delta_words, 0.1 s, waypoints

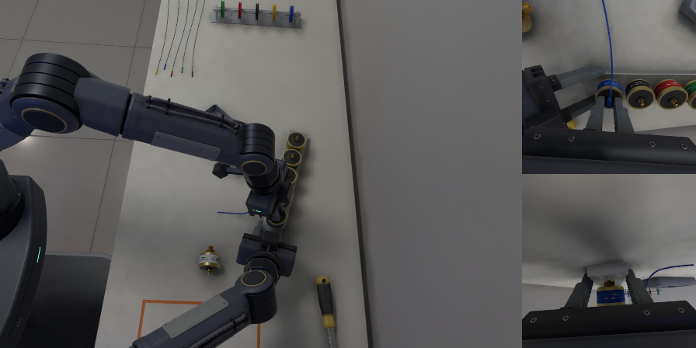R 84 865 312, 19 62 76, -97 0 25, 50. L 87 810 336, 26 96 -9, 34 0 94, 14. Camera 883, 6 88 46, 100 -7 0

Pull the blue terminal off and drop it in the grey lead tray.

R down 4 tipaway 0 close 10 L up 5 ccw 2 close 14
